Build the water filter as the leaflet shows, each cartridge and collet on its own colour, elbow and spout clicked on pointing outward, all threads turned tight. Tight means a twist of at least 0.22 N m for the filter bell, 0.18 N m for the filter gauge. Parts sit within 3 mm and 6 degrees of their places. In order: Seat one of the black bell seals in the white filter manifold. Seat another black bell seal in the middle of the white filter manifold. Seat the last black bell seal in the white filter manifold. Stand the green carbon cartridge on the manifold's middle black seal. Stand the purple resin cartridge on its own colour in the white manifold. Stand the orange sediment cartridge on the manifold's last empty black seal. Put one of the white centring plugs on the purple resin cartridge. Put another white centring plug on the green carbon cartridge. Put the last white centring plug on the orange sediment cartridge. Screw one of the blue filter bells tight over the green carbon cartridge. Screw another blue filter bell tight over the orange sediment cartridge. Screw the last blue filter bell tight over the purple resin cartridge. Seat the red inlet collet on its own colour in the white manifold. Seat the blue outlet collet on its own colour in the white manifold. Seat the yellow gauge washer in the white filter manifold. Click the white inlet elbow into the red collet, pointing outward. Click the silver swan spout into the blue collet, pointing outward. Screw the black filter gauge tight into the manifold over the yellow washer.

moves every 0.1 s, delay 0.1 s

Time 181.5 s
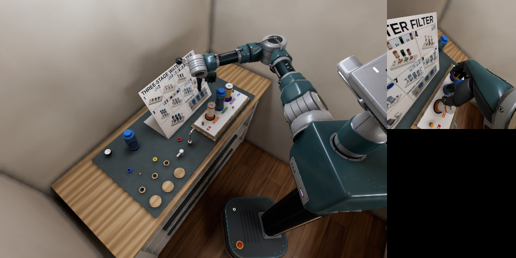C556 R513683443499600502549499587066t515506624i521587625m504588625r487587622l473589609e582626433

B500500502
B500500512
B500500529
R500499499 B499500548
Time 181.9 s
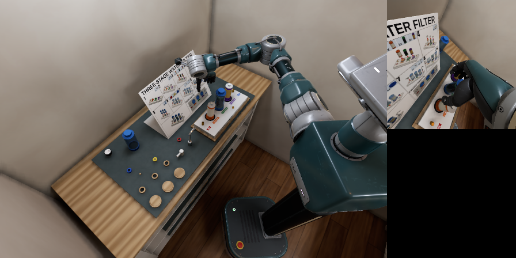C556 R510683441499600501547499588066t515506624i521587625m504588625r487587622l473589609e581626432

B499500563
B499500571
B500499573
B499499569
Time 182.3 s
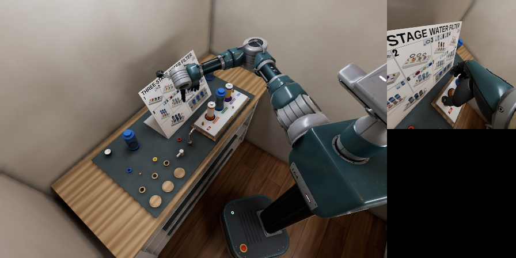C556 R489683423499600501531499595066t515506624i521587625m504588625r487587622l473589609e562626427

B499500559
B499500545
B500500527
hold
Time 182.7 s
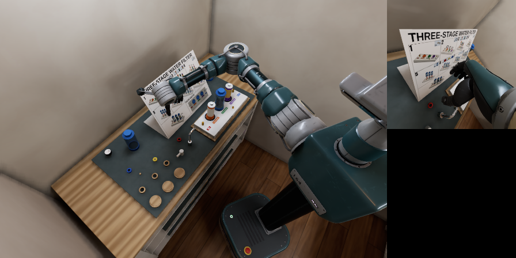C556 R473683403499600501516499599066t515506624i521587625m504588625r487587622l473589609e543626418

hold
hold
hold
hold
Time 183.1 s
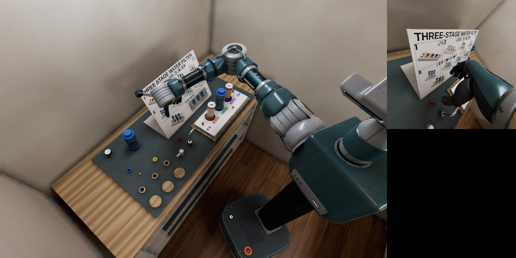C556 R472683403499600501516499599066t515506624i521587625m504588625r487587622l473589609e541626417

R498494498500497500500t500499500i500501500m500501500r500502500l500502499
R492489496500492500500t500498500i500502500m500502500l500503499
R480492490500481500500
R469501485500470500500l499503499
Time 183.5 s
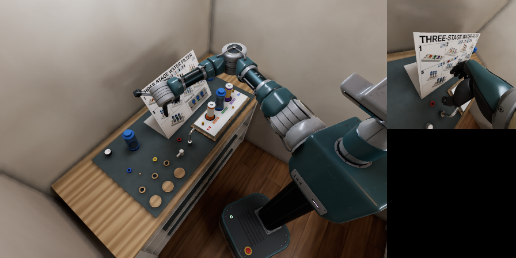C556 R469680402499600501508499600068t515505624i521588625m504589625r487589622l473589609e541626417

R461507482500464500500
R459508481500462500500
R458508481500461501500
R459508481500461501500
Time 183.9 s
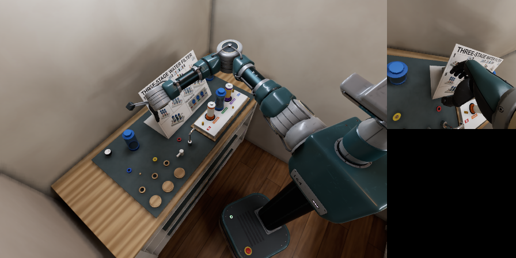C556 R452684393500600500454500589069t515505624i521589625m504589625r487589622l473590609e534620414

R458508481500461501500e487485491
R458508480500461501500e483482488
R458507481500460501500e479484485
R459508481500461500500e477482481
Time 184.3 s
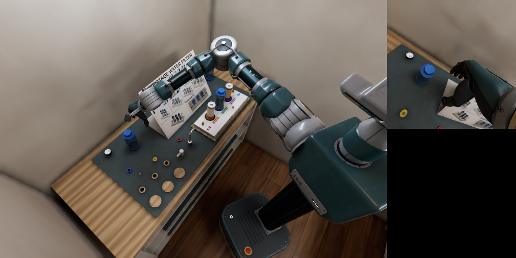C556 R437687387500600500419500559069t515505624i521589625m504589625r487589622l473590609e530615411

R462510483500464501500e473484477
R467512485500469501500e471485473
R479513490500480502500e478493479
R491512495500491502500e485496485
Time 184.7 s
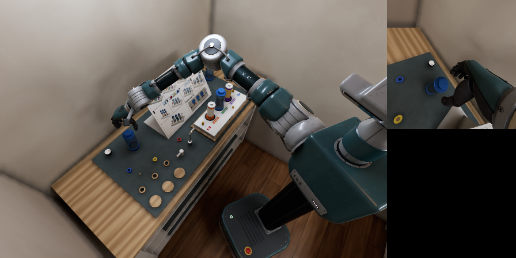C556 R422692380501600501401501516069t515505624i521589625m504589625r487589622l473590609e520608402

R500509499e493500493
Re496500496
hold
hold
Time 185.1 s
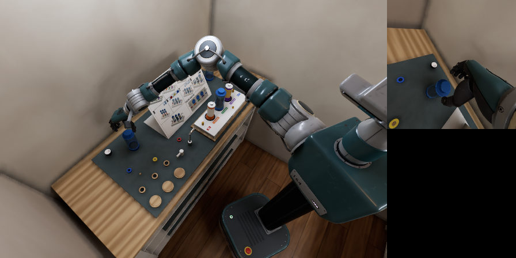C556 R421695380500600500401500512069t515505624i521589625m504589625r487589622l473590609e516607398

hold
hold
hold
R504499500
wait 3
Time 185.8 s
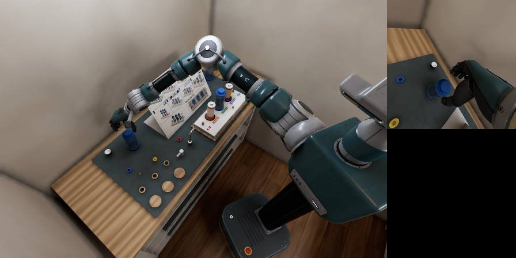C556 R421695380500600500401500512069t515505624i521589625m504589625r487589622l473590609e517607398

hold
R502504499
R502510498
R502518498e491503491
R501521499e486502486
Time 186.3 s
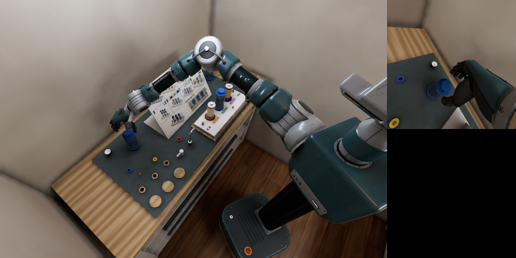C556 R421697380500600500401500512069t515505624i521589625m504589625r487589622l473590609e516607398

R502523499e486504486
R502522499t500504500i500498500m500497500r500497500l500498500
R503518499t500507500i500495500m500495500r500495500l500496500
R502512500m500495500l500497500e492506492
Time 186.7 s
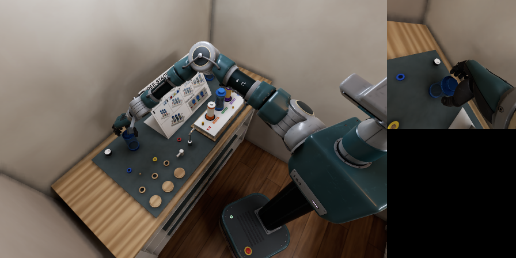C556 R421706380500600500401500512069t515505624i521589625m504589625r487589622l473589609e511608393

R502505499t500506500i500495500m500495500r500495500l499500499e495502494
Rt500505500i500495500m500495500r500495500l499502499
Rt500505500i500495500m500495500r500495500l499503498
Ri500495500m500495500r500495500l499508498
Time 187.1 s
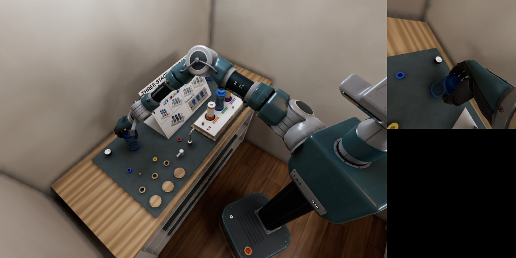C556 R421709380500600500401500512055t515512624i521583625m504583625r487582622l473582611e510609391

Rt500499500i500499500m500501500r500495500
Rt501508500i500496500m500499500
Rt501518498i499493499m500496499l500502499
Rt502525496i499489499m500493499
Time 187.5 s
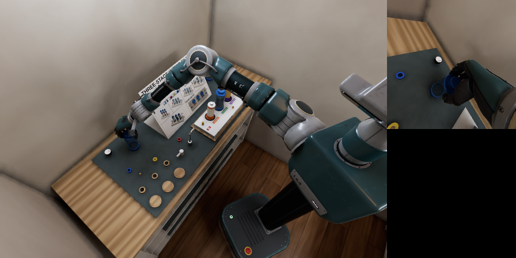C556 R421709380500600500401500512053t515512624i521580626m504582625r487577622l472590609e510609391

Rl500499500
Ri500486498m500491499r500499500l500498501
Rt501522496
R503495499
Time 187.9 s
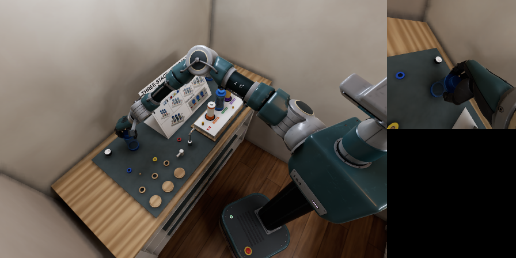C556 R421709380500600500401500512050t515516624i521581626m504582625r487576622l472589609e510609391

R503486499l500501500
R512479498500496500500
R528476497500491500500
R541479496500487500500
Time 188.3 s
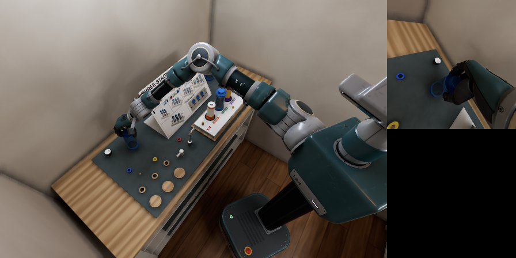C556 R422705380500600500401500510050t515516624i522580625m504582626r487575622l472588610e512607394

R543483496500486500500e546513542
R541487496500486500500e551538543
R538489496500487500500e554569539
R534490497500487500500e553582527
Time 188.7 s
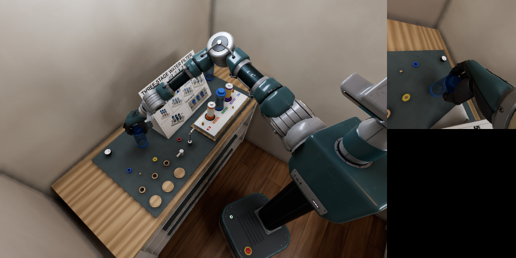C556 R437698379499600501400500493050t515516624i522580625m504582626r487575622l472588610e530613411

R532489500500488499500
R532490504500488499500
R537487507500486500500
R546484514500482500500
